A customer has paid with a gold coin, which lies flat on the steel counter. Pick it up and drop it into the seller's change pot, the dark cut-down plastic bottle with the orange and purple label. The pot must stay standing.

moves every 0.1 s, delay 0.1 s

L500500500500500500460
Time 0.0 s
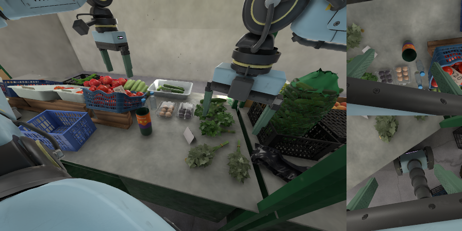C539 R535551305500600500582500443110e590505256 L448539361500600501418499557110e397499309

L500506497500503500460
L499515493500509500460
L498525490500512500460
L498533486500513500460
L499541483499514500473
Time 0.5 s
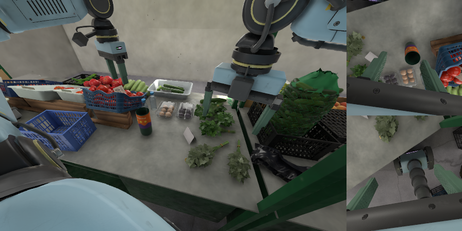C539 R535551305500600500582500443110e590505256 L448547358500600501426499567058e393504309

L501546481499514500500
L505548480500514500500
L508547481500514500500e492538502
L512546482500515500500e497522501
L515546482500515500500
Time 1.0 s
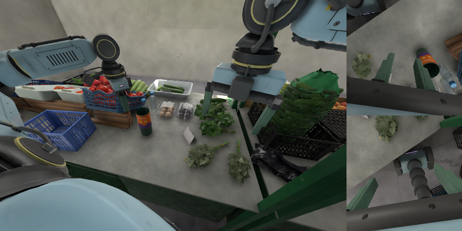C539 R535551304500600500582500443110e590505255 L450572348500600501447499585039e386527311

L519546483499515500500
L521545484499515500500
L524544487500515500500
L527542488500515500500
L531540489500516500500
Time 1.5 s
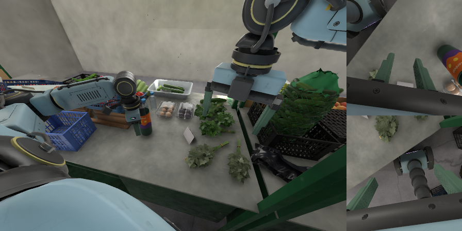C539 R535551304500600500582500443110e590505255 L462597339500600500474500596039e391550315

L533539490500516500500
L535538492500515500500
L535536494500514500500
L537536496500515500500
L538535499500515500500
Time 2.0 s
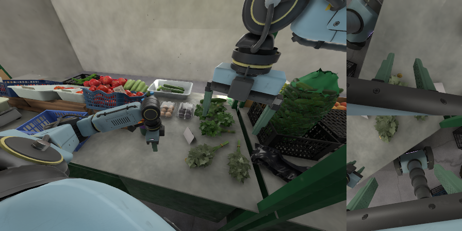C539 R535551304500600500582500443110e590505256 L481618335500600500503500600039e407576319

L539533501500514500500
L539533502500514499500
L539534505500514499500
L538534509500514499500
L534531511501513499500
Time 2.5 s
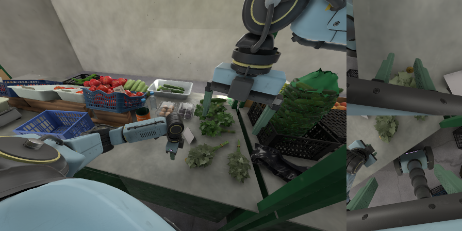C539 R535551305500600500582500443110e590505256 L503637336500600499530501595039e428589320

L527527512501511500500
L519523511500507500500
L513517509500503499500
L507510506
hold
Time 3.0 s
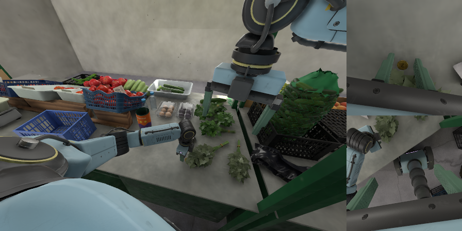C539 R535551304500600500582500443110e590505256 L515650342499600500544500590039e443592321

hold
hold
L501501499
L502502498
L504502498
L504502498
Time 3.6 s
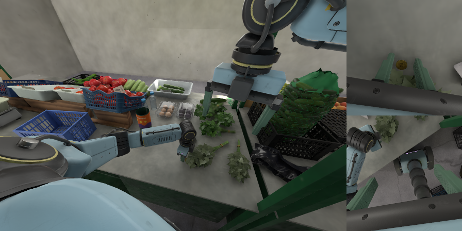C539 R535551304500600500582500443110e590505256 L515651342500600500543500590039e444593320

L504503498
L504503497
L504503497
L504503498
L503503498
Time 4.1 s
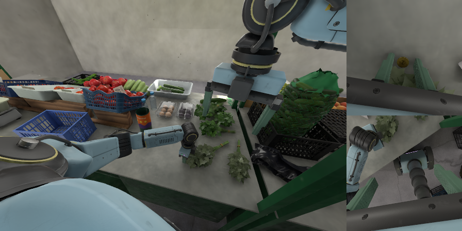C539 R535551304500600500582500443110e590505256 L518652340500600500543500590039e446594320

L503504499
L501505499
L501505499
L500500500
hold
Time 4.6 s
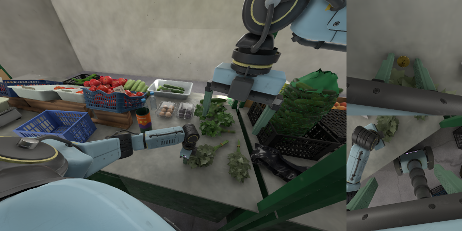C539 R535551305500600500582500443110e590505256 L519654340500600501543499590039e447594319

hold
hold
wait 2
L500500500500500500480
hold
hold
